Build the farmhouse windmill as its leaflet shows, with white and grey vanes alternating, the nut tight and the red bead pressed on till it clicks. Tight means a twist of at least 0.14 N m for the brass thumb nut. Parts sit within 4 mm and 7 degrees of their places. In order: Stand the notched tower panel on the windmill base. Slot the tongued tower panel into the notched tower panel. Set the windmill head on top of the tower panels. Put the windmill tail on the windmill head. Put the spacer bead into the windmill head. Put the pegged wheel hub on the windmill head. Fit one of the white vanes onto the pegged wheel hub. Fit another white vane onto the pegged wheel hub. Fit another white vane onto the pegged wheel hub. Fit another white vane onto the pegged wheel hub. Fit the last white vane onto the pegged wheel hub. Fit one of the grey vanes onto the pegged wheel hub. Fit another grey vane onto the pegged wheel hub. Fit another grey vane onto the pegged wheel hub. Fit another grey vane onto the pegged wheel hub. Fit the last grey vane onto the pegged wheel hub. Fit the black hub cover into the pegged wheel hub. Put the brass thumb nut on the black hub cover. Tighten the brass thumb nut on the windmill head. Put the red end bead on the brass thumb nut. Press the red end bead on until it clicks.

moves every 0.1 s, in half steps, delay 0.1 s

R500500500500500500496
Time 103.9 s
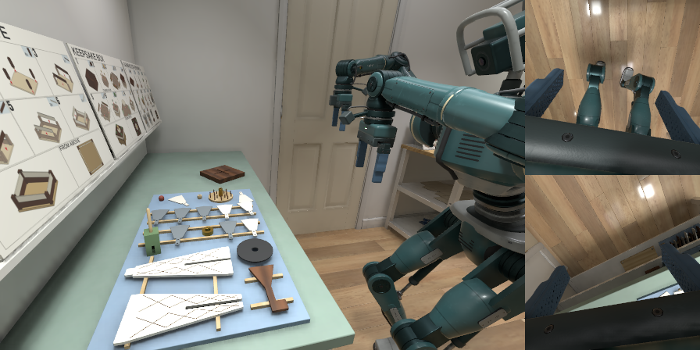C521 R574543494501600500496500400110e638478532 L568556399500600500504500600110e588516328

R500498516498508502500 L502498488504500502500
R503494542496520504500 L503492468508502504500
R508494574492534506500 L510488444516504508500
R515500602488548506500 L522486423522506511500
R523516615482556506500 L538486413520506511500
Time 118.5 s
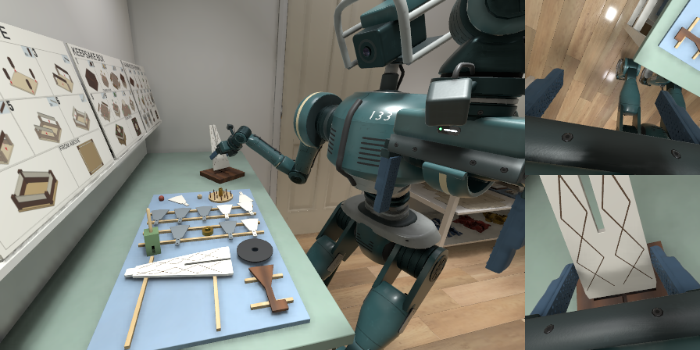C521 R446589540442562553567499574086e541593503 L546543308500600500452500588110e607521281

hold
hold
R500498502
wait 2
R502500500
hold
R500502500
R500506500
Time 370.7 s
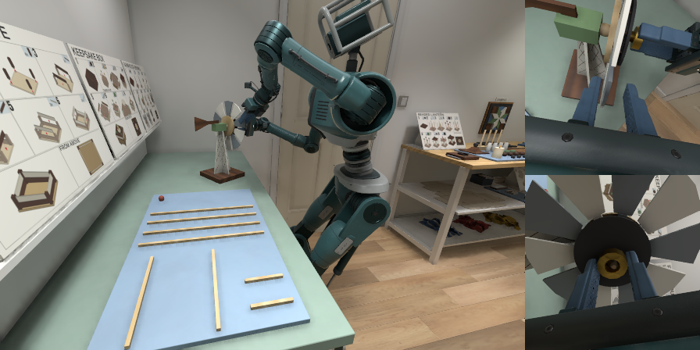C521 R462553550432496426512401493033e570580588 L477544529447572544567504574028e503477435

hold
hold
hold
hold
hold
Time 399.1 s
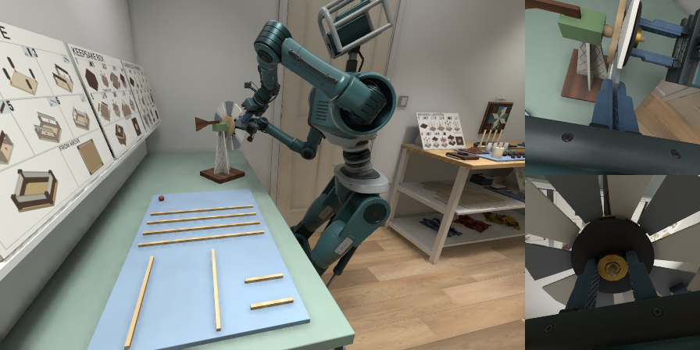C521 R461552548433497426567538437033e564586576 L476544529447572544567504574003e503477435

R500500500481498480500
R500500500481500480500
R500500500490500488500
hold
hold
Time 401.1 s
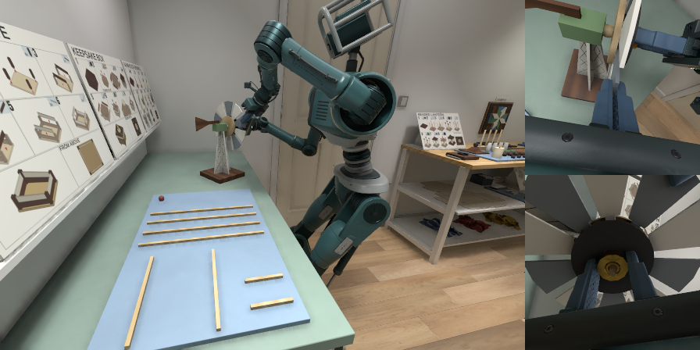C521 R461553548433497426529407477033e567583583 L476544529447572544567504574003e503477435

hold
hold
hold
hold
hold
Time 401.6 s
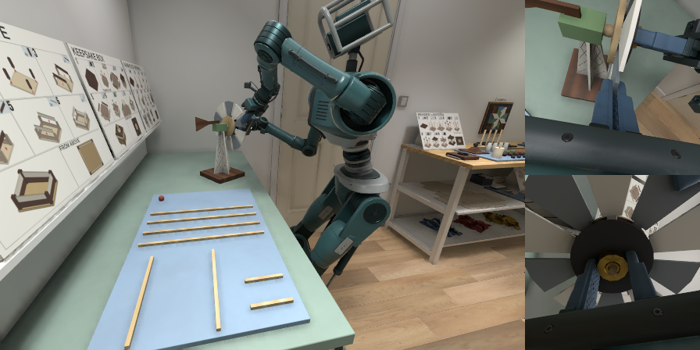C521 R461553548433498426540415467033e566583582 L476544529447573544567504574003e503477435

R500500500496500496500
R500500500492500490500
R500500500490500488500
R500500500490500488500
hold
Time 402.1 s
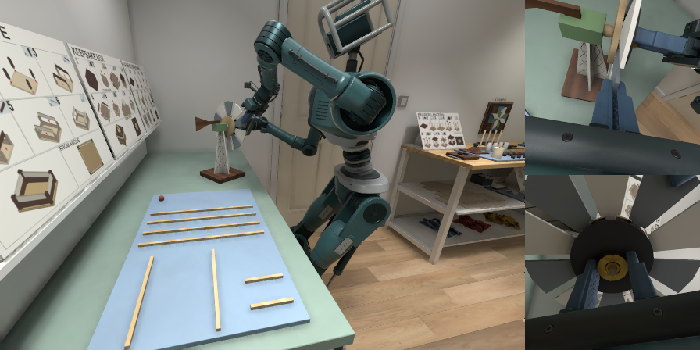C521 R461552548433498426535411471033e566583583 L476544529447572544567504574003e503477435

hold
hold
hold
R500500500492500492500
R500500500484500484500
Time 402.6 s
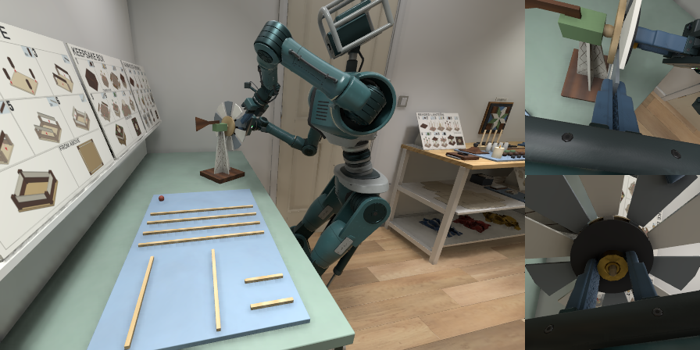C521 R461553548433498426532409473033e566583583 L476544529447572544567504574003e503477435

R500500500481498480500
R500500500483498480500
R500500500490500488500
R500500500496500496500
hold
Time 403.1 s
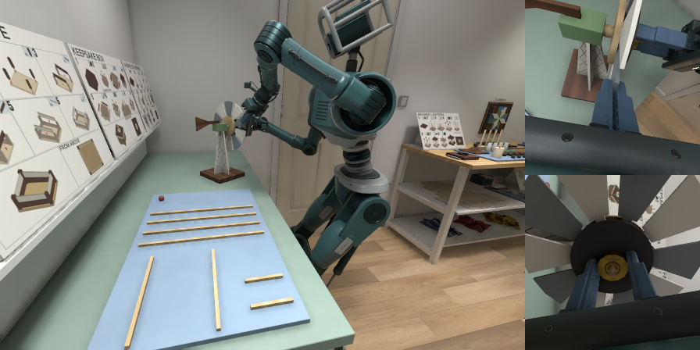C521 R461553548433498426519403486033e567582584 L476544529447572544567504574003e503477435

hold
hold
hold
R500500500479500477500
R500500500455498451500
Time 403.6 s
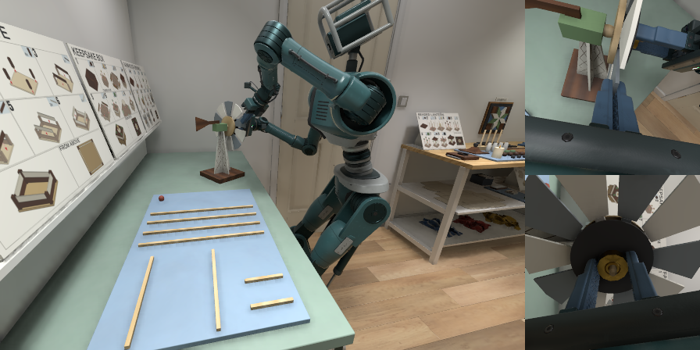C521 R461553548433498426518403487033e567582584 L476544529447572544567504574003e503477435

R500500500438498436500
R500500500430496426500
R500500500426496420500
R500500500426496420500
R500500500426498420500
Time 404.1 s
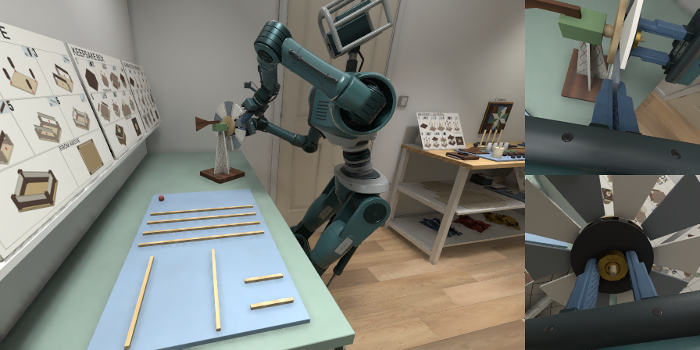C521 R461552548433498426467411532033e568579589 L476544529447572544567504574003e503477435

R498500500428498424500
R500500500444498441500
R500500500463498461500
R500500500516502518500
R500500500529502531500
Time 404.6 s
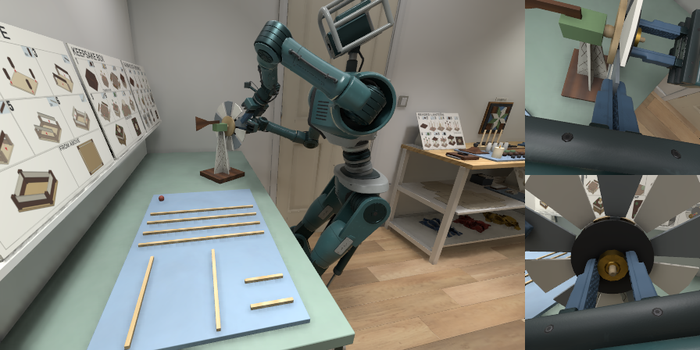C521 R461552548433498426428481566033e569574595 L476544529447573544567504574003e503477435

hold
hold
hold
hold
R500502498494500492500
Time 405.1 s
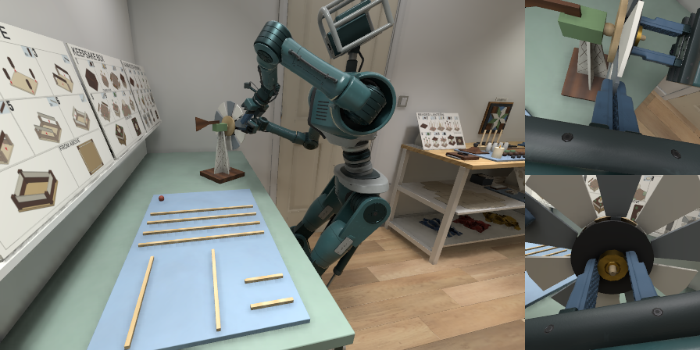C521 R461552548433497426432464563033e569576593 L476545529447573544567504574003e503477435

R500502498486498482500
R500500500481498478500 L500498500
R498500500483500480500
R498500500488500488500
R500500500494500494500
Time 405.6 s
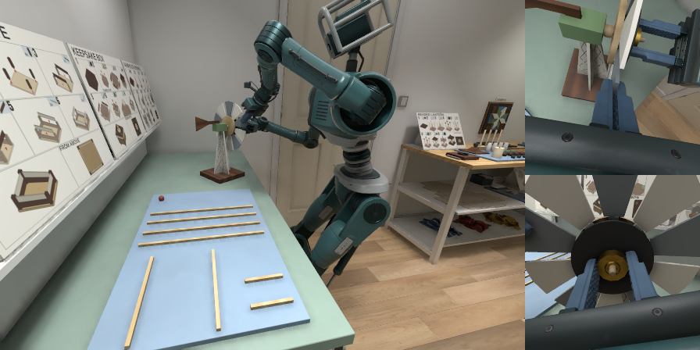C521 R461552548433498426428480566033e569574595 L476544529447573544567504574003e503477435

hold
hold
hold
hold
hold
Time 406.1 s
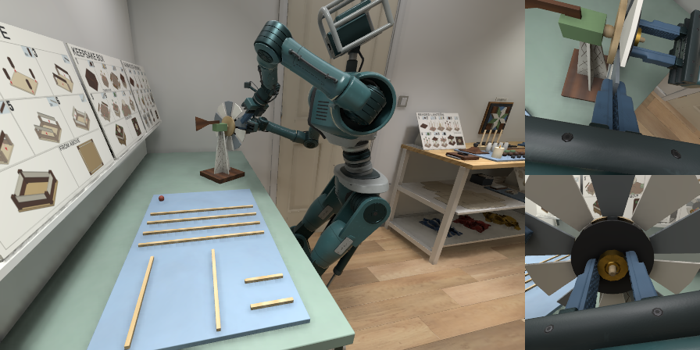C521 R461552548433497426427483566033e569574595 L476544529447572544567504574003e503477435

R500500500500500498513 L500500500500500500521
hold
hold
hold
hold
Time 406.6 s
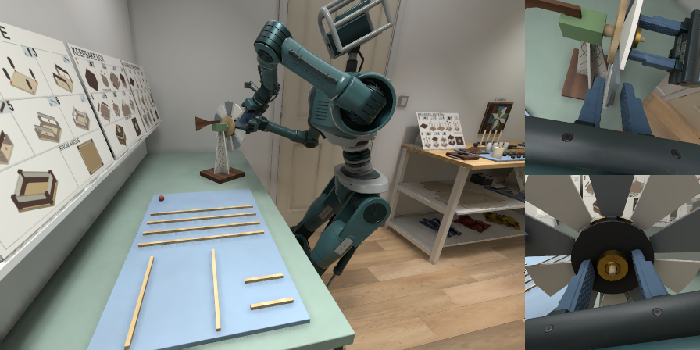C521 R461552548433498426427483566046e569574596 L476544529447573544567504574021e503477435

R504500506 L502496496
R510500514 L508488492
R521500521 L516478488
R531500531500500502490 L524470481500500500489
R533502537506498504500 L524456481
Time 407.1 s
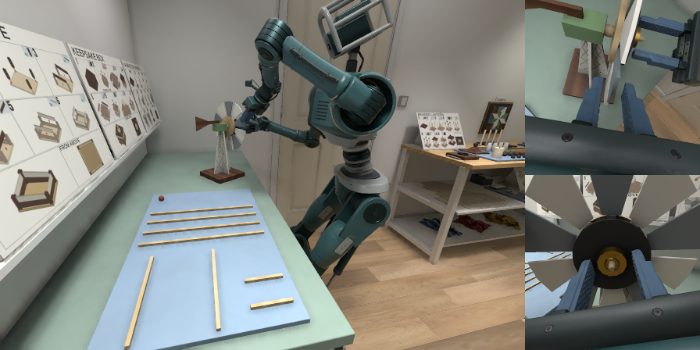C521 R463552551433498426427483566046e572574596 L478542528447572544567504574024e504475433

R527500537514496510500 L520442483
R513498536530492517500 L512436490
R501494532547488527500 L504440496
R491490528555484531500 L500456500
R487488528557482532500
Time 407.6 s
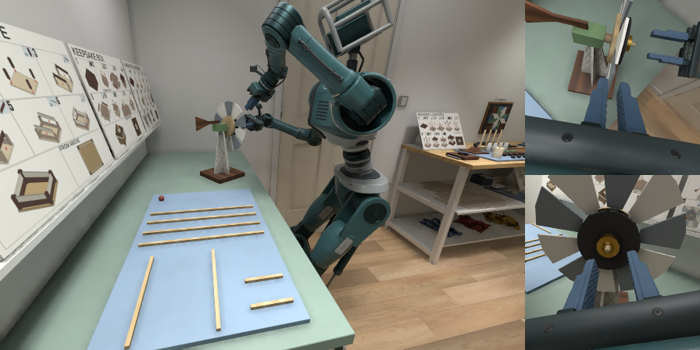C521 R469552559436504423427466559036e574571599 L482529524447572544567504574013e509468427

R483486528557480530500
R481484531559478530500 L500500502
R479480531557476528500
R477478531557476524500 L500500500
R473476529559474522500
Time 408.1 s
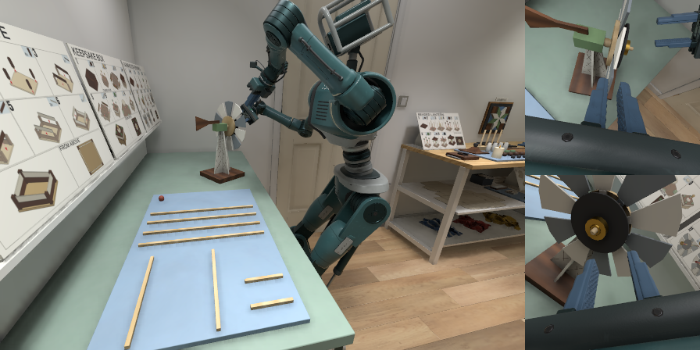C521 R464548568448530420438422510036e561560608 L482525524447572544567504574013e509468427

R469474527561472520500
R467472525558470514500
R465470525558470510500
R461470521560470504500
R458468515560470498500
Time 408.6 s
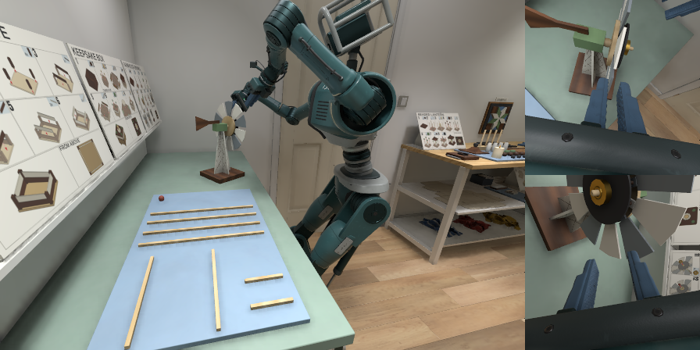C521 R455541575461563433458423452036e542543611 L482525524447572544567504574013e509468427

R456468507562472492500
R454472499562474486500e409408454
R454476491561478478500e414396444
R458480483561486472500e422394430 Le500500500
R463486477553492473500e434406424
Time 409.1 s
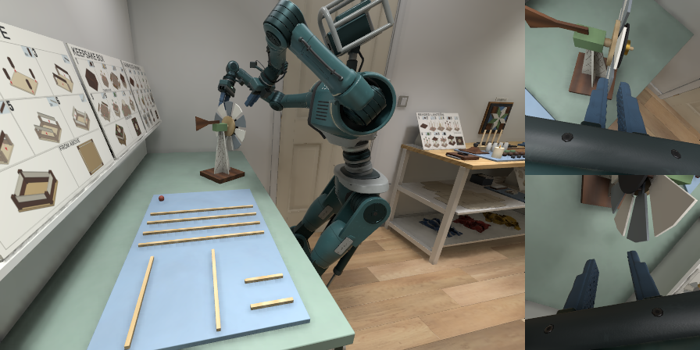C521 R445535577480592466471461413036e517521600 L482525524447572544567504574013e509468427

R471492479539496479500e452432431
R484496486524500487500e471460453
R494500494
R498500498502500500500
hold
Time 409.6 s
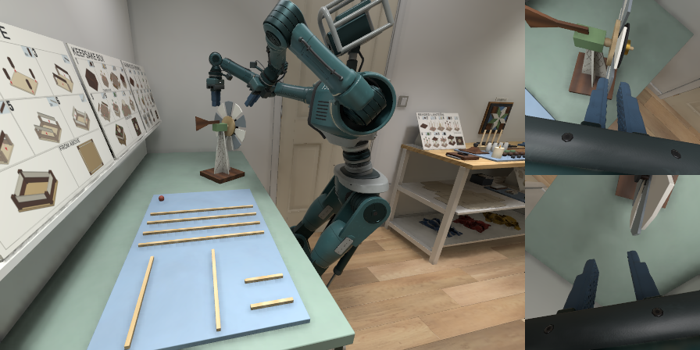C521 R438532573500600501473501404036e506505585 L482525524447572544567504574013e509468427

hold
R500500498 B501502504
B504506515
B507512530
B510519544
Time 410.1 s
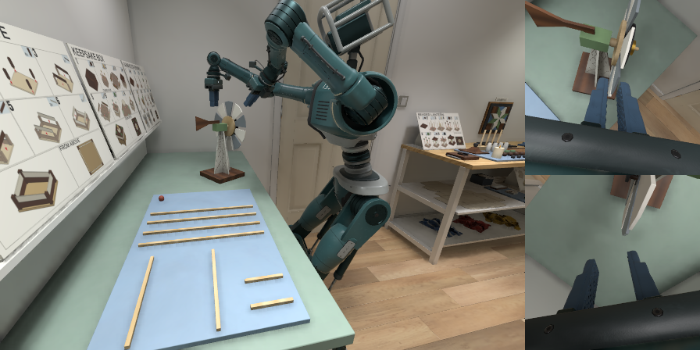C521 R434532568499600500476500403036e504505583 L481525520446572542565504576013e510468425

B512525556
B514528566
B515530571
B515531573
B515531572
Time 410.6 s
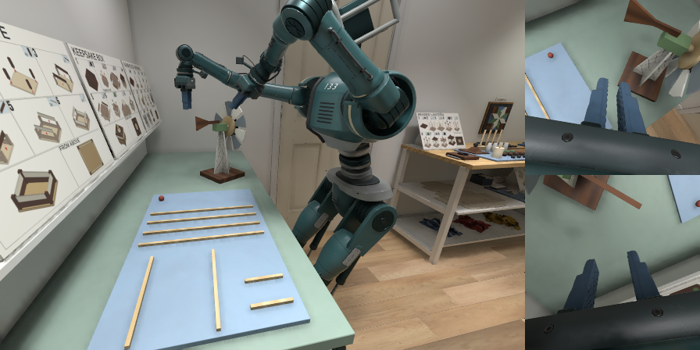C521 R413532517499600500499500400036e479505550 L469525481438572529546504589013e519468397

B514529568
B513526562
B511521550
B508516538
B505510524
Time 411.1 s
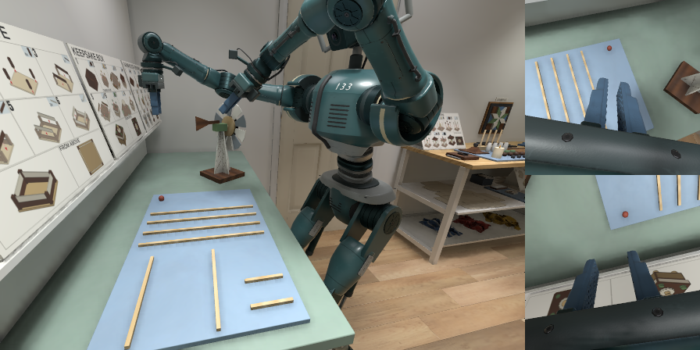C521 R405532463499600501521501402036e461505509 L467525441433572515525504597013e535468369

hold
hold
R498504502 B500500500
R496526496500500502500e500504510
R494552490500498504500e498518516
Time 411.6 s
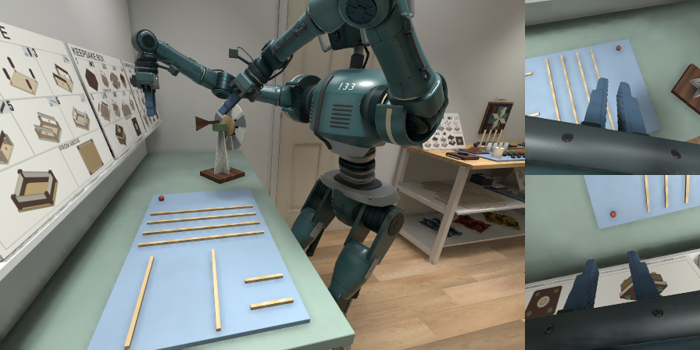C521 R405533457499600500524500403036e459506501 L468525437432572512522504597013e539468365

R490586488498498508500e497540522
R488612488498498510500e497556522
R490622486498500510500e501558522
R492622488498500508500
R498622494498498504500
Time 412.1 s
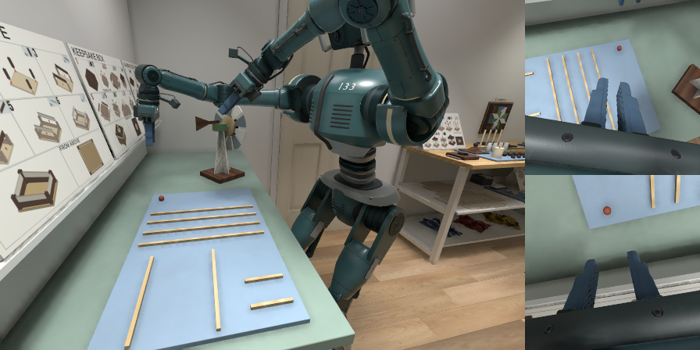C521 R403559453492600500525502403036e458516506 L468525436432572512522504597013e539468365

R502622502498500500500
R508622512500502492500
R513618522502502486500
R513602520500502488500
R506580514500502492500
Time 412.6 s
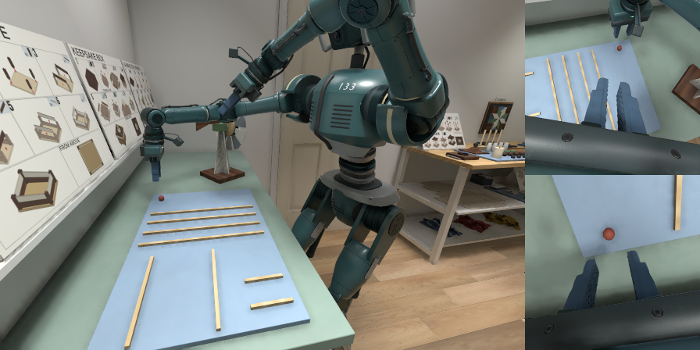C521 R404589455496600500525501403036e460531507 L468525436432572512522504597013e539468365

R502554504
R500534500
R500518500
hold
hold
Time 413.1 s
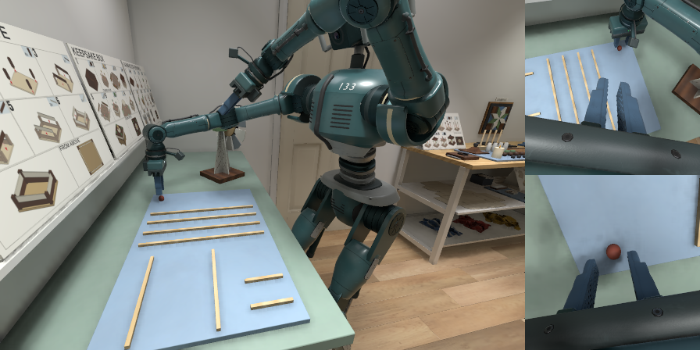C521 R405603457500600500524500403036e462537505 L468525436432572512522504597013e539468365

hold
hold
hold
R500498502
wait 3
R500504498
R500508498
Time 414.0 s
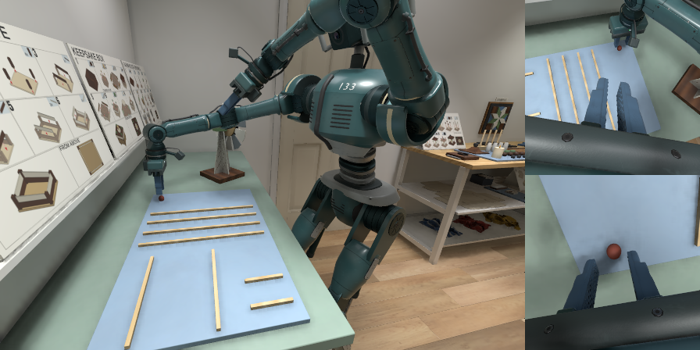C521 R405602457500600500524500403036e462537505 L468525436432572512522504597013e539468365

R502518498500498498500
R502528498
R502528498
R500522500
R500516500
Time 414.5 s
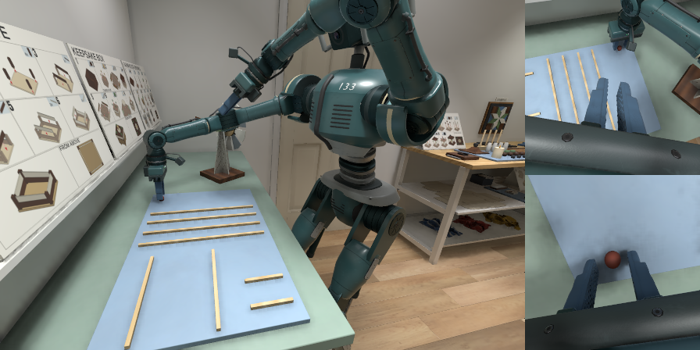C521 R405608456501600500525500403036e462539503 L468525436432572512522504597013e539468365

R500512500
hold
R500502500500500500464
hold
hold
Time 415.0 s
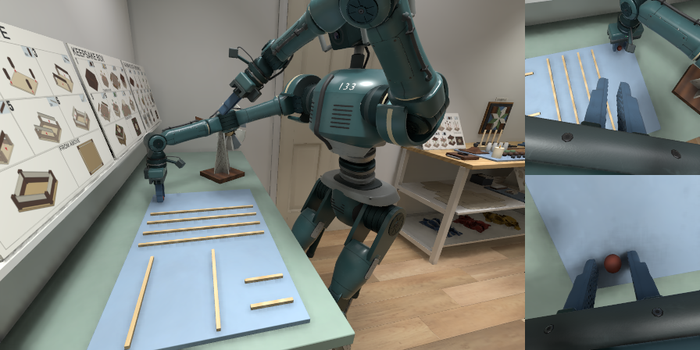C521 R405610456500600500525500403032e462540503 L468525436432572512522504597013e539468365

hold
hold
hold
R500498500
R500488500
R500474502502500500500
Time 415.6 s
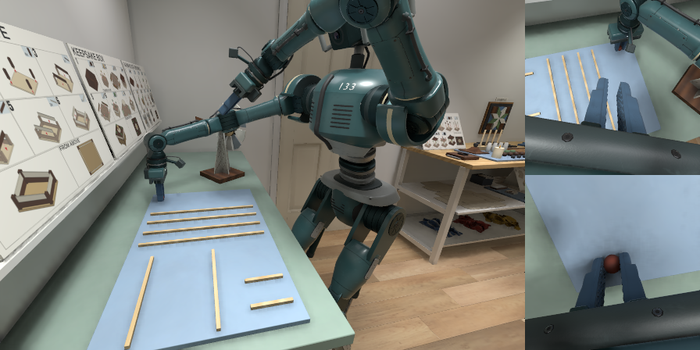C521 R405610456501600500525500403018e462540503 L468525436432572512522504597013e539468365

R506442512506502494500
R511412524512506488500
R515392532516508482500
R519386534517506480500e488442496
R519382536515506480500
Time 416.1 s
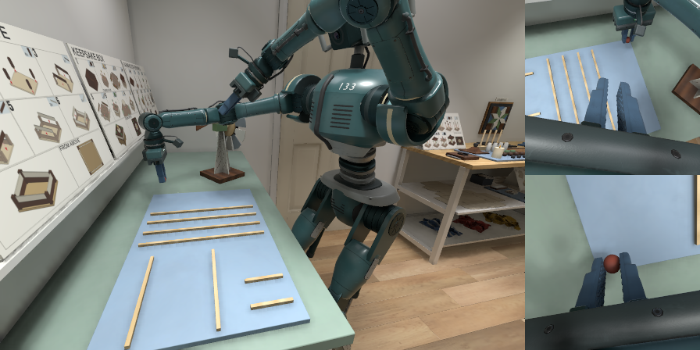C521 R408590461510599508521506402018e460533505 L468525436432572512522504597013e539468365

R519380536513506480500
R521382531508506482500e494442502
R521380529504504486500e496432514
R521382525496500492500e505420530
R522382517488498498500e511416542
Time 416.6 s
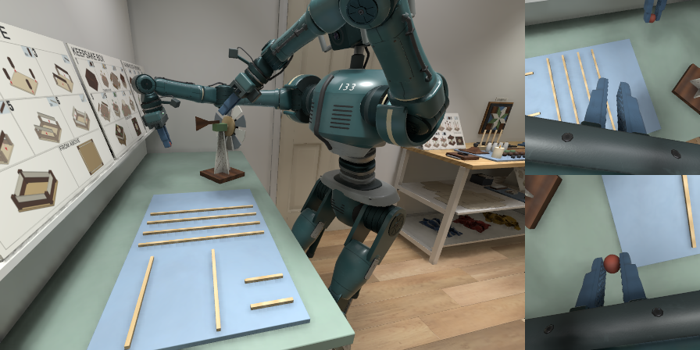C521 R412558470524596515518511402018e459517506 L468525436432572512522504597013e539468365

R524386511474494511500e524424573
R526396501461490523500e531452593
R526416489451488531500
R524436481447486535500
R521448477447486539500
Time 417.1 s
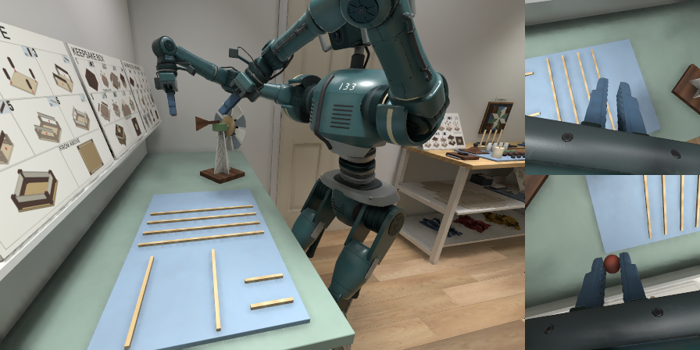C521 R419531470507599485527484405018e464501526 L468525436432572512522504597013e539468365

R519456475447486543500
R519460475447486543500
R519462475449486541500
R515470480459490535500
R512480486471494525500
